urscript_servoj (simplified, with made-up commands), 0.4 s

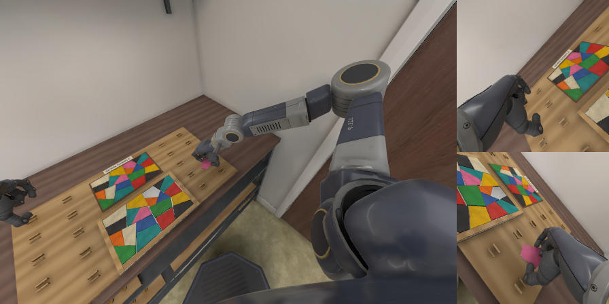R joints 36 102 -117 98 92 -27 16, 493 -69 902, -5 0 -100, 67 74 -3, 24, tips 16 20 106, 16 74 107, 6 44 71, -10 40 64, -22 39 58. L joints 96 102 -91 110 83 -51 32, 432 422 1008, 0 -1 -100, -98 -20 0, 31, tips 16 -15 108, 16 -79 108, 6 -43 74, -10 -40 66, -22 -39 59. Torso joints 563. Base. Camera 106 -25 1421, 61 -22 -76, -34 -94 0
right: servoj([0.6203, 1.7880, -2.0456, 1.7047, 1.6020, -0.4731, 0.2758])
right: rq_move(191)
right: set_thumb([0.016, 0.020, 0.106])
right: set_index([0.016, 0.074, 0.107])
right: set_middle([0.006, 0.044, 0.071])
right: set_ring([-0.010, 0.040, 0.064])
right: set_little([-0.022, 0.039, 0.058])
left: servoj([1.6799, 1.7873, -1.5963, 1.9147, 1.4493, -0.8933, 0.5500])
left: rq_move(174)
left: set_thumb([0.016, -0.015, 0.108])
left: set_index([0.016, -0.079, 0.108])
left: set_middle([0.006, -0.043, 0.074])
left: set_ring([-0.010, -0.040, 0.066])
left: set_little([-0.022, -0.039, 0.059])
set_torso([0.563])
set_base([0.000, 0.000, 0.0000])

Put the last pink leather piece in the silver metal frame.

right: servoj([0.6175, 1.5210, -1.7440, 1.4424, 1.9699, -0.9447, -0.6668])
right: rq_move(193)
right: set_index([0.017, 0.074, 0.107])
right: set_middle([0.006, 0.044, 0.072])
right: set_ring([-0.010, 0.040, 0.063])
right: set_little([-0.021, 0.039, 0.058])
left: servoj([1.6799, 1.7871, -1.5960, 1.9139, 1.4510, -0.8936, 0.5485])
left: rq_move(172)
left: set_thumb([0.015, -0.015, 0.108])
left: set_little([-0.021, -0.039, 0.059])
set_torso([0.562])
set_base([0.000, 0.000, 0.0003])
